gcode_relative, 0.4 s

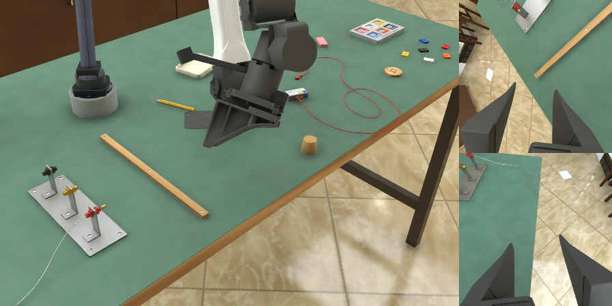R 322 -355 116, 56 53 -63, 79 -59 20, 75. L 300 258 116, 47 -36 -81, -82 17 -55, 62. Camera 991 253 604, -80 4 -60, 4 100 1

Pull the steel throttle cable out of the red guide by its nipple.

T2 G91 G1 X5.3 Y-53.2 Z2.5 A21.6 B5.6 C-27.3 S49.1
